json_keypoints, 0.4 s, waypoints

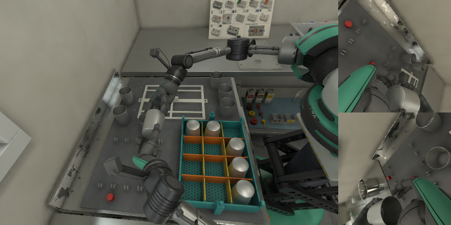R 638 44 208, 0 100 -1, 65 0 -76, 70, tips 15 3 125, 24 88 125, 6 88 126, -10 40 59, -22 41 53. L 641 114 214, -5 -100 -5, -64 -1 77, 44, tips 14 -16 124, 24 -75 125, 6 -76 125, -10 -41 58, -21 -41 53. Base. Camera 533 397 624, 11 -66 -74, -99 -9 -7
{"right": {"points": [638.4, -76.5, 208.7, 608.7, 43.6, 242.3, 667.2, 43.4, 173.4], "thumb": [14.7, 2.7, 124.6], "index": [23.6, 87.9, 125.4], "middle": [6.0, 88.3, 125.6], "ring": [-10.3, 40.0, 58.5], "little": [-22.1, 41.2, 53.2]}, "left": {"points": [647.4, 233.4, 219.8, 620.6, 113.5, 238.5, 661.7, 113.9, 189.1], "thumb": [14.3, -16.0, 124.3], "index": [24.2, -74.6, 125.3], "middle": [5.9, -75.9, 125.0], "ring": [-9.9, -40.9, 57.7], "little": [-21.4, -40.6, 52.6]}, "base": [0.0, 0.0, 0.000]}

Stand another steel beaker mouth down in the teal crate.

{"right": {"points": [650.1, -96.8, 219.0, 611.0, 25.4, 234.8, 676.7, 17.7, 165.2], "thumb": [14.7, 1.1, 124.5], "index": [23.6, 91.5, 125.2], "middle": [5.9, 91.6, 125.5], "ring": [-10.2, 40.2, 64.0], "little": [-20.9, 38.8, 58.2]}, "left": {"points": [642.2, 237.6, 232.2, 611.8, 119.1, 226.6, 646.2, 122.3, 191.0], "thumb": [17.3, -38.0, 120.3], "index": [22.8, -62.4, 123.0], "middle": [5.8, -64.2, 122.0], "ring": [-10.1, -42.1, 56.5], "little": [-21.4, -41.2, 51.8]}, "base": [0.1, 0.0, 0.000]}
